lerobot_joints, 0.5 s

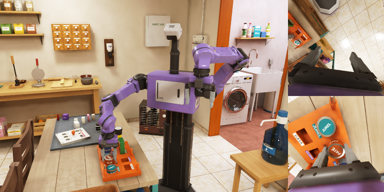R joints 70 23 112 64 30 114 -32, 618 -153 895, 0 0 -100, 53 -85 0, 51. L joints 152 33 38 80 -4 -115 62, 520 274 1231, 0 0 -100, 0 100 0, 94. Torso joints 767. Base. Camera 1445 456 1534, -86 -42 -29, -44 90 0
{"right_j1.pos": 69.5, "right_j2.pos": 22.9, "right_j3.pos": 111.6, "right_j4.pos": 64.2, "right_j5.pos": 29.9, "right_j6.pos": 113.7, "right_j7.pos": -32.2, "right_grip.pos": 54, "left_j1.pos": 152.4, "left_j2.pos": 33.2, "left_j3.pos": 37.8, "left_j4.pos": 79.5, "left_j5.pos": -3.8, "left_j6.pos": -115.1, "left_j7.pos": 62.1, "left_grip.pos": 100, "t1.pos": 767.3, "forward.pos": 0.0, "left.pos": 0.0, "turn_left.pos": 0.0}

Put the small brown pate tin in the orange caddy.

{"right_j1.pos": 68.0, "right_j2.pos": 22.4, "right_j3.pos": 111.6, "right_j4.pos": 63.2, "right_j5.pos": 29.9, "right_j6.pos": 111.5, "right_j7.pos": -31.7, "right_grip.pos": 48, "left_j1.pos": 152.4, "left_j2.pos": 33.2, "left_j3.pos": 37.7, "left_j4.pos": 79.5, "left_j5.pos": -3.8, "left_j6.pos": -115.1, "left_j7.pos": 62.1, "left_grip.pos": 100, "t1.pos": 767.3, "forward.pos": 0.2, "left.pos": 0.0, "turn_left.pos": 0.0}
